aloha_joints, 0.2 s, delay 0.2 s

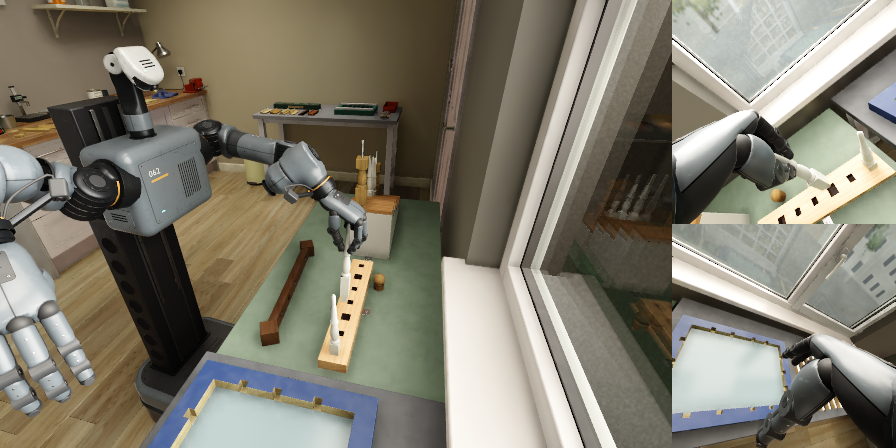R joints 43 134 -41 111 108 -54 34, 472 -546 383, 0 0 -100, 91 -42 0, 96, tips 17 -13 122, 29 106 123, 6 107 125, -18 107 121. L joints 79 22 -58 81 43 -91 72, 667 -64 261, 1 0 -100, -100 -9 -1, 6, tips 17 -33 124, 24 -55 124, 6 -55 126, -13 -41 59. Torso joints 575. Base. Camera 872 -682 703, -30 81 -50, 94 34 -2
[1.379, 0.380, -1.014, 1.412, 0.744, -1.589, 1.259, 0.06, 0.017, -0.033, 0.124, 0.024, -0.055, 0.124, 0.006, -0.055, 0.126, -0.013, -0.041, 0.059, 0.745, 2.339, -0.712, 1.940, 1.880, -0.950, 0.589, 1.00, 0.017, -0.013, 0.122, 0.029, 0.106, 0.123, 0.006, 0.107, 0.125, -0.018, 0.107, 0.121, 0.575, 0.000, 0.000, 0.000]

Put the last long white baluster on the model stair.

[1.346, 0.609, -0.897, 1.595, 0.832, -1.664, 1.154, 0.00, 0.018, -0.044, 0.121, 0.024, -0.052, 0.123, 0.006, -0.047, 0.122, -0.013, -0.042, 0.057, 0.745, 2.340, -0.711, 1.940, 1.879, -0.951, 0.589, 1.00, 0.017, -0.013, 0.122, 0.029, 0.106, 0.124, 0.006, 0.107, 0.125, -0.018, 0.107, 0.121, 0.575, 0.000, 0.000, 0.000]
